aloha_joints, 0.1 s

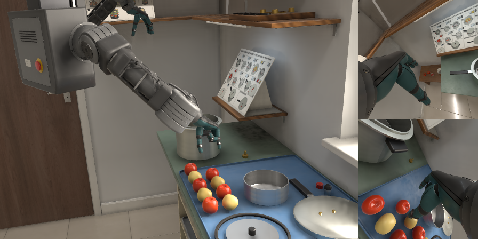R joints 15 56 -48 117 11 -81 58, 433 -322 134, -14 -29 -95, 98 -18 -9, 51, tips 15 1 125, 15 92 125, 6 43 74, -10 41 66. L joints 72 46 -39 103 57 -102 37, 579 264 563, 0 0 -100, -100 0 0, 96, tips 15 12 123, 21 -106 124, 4 -106 125, -13 -107 122. Torso joints 564. Base. Camera -531 -1239 687, 63 71 -31, 74 -67 -6
[1.263, 0.807, -0.686, 1.804, 0.998, -1.775, 0.652, 1.00, 0.015, 0.012, 0.123, 0.021, -0.106, 0.124, 0.004, -0.106, 0.125, -0.013, -0.107, 0.122, 0.253, 0.979, -0.829, 2.046, 0.188, -1.408, 1.008, 0.54, 0.015, 0.001, 0.125, 0.015, 0.092, 0.125, 0.006, 0.043, 0.074, -0.010, 0.041, 0.066, 0.564, 0.000, 0.000, 0.000]

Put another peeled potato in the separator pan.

[1.263, 0.806, -0.686, 1.804, 0.997, -1.776, 0.652, 1.00, 0.015, 0.012, 0.123, 0.021, -0.106, 0.124, 0.004, -0.106, 0.125, -0.013, -0.107, 0.122, 0.135, 1.125, -0.816, 2.058, 0.181, -1.217, 1.042, 0.54, 0.015, 0.001, 0.125, 0.015, 0.093, 0.125, 0.006, 0.043, 0.073, -0.010, 0.040, 0.066, 0.564, 0.000, 0.000, 0.000]
